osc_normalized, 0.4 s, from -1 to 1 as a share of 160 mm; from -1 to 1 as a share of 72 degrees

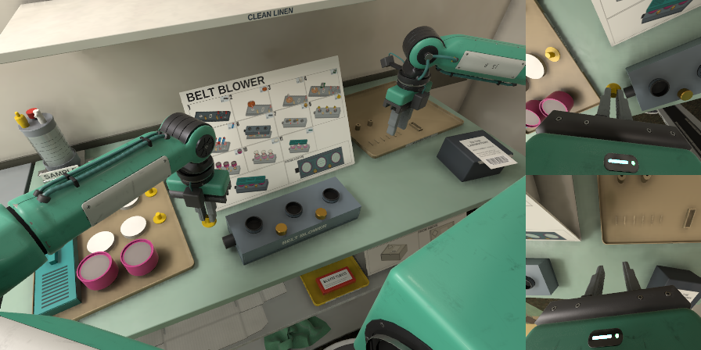R 487 -337 121, -1 0 -100, 5 -100 0, 34. L 516 201 93, 0 1 -100, -66 -75 -1, 11. Base. Camera 96 294 610, 62 -35 -70, -52 -85 -4

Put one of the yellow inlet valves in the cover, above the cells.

[0.000, -0.002, -0.001, 0.000, 0.000, 0.000, 0.38, -0.188, -0.674, 0.071, 0.001, -0.004, 0.199, 0.84, 0.000, 0.000, 0.000]
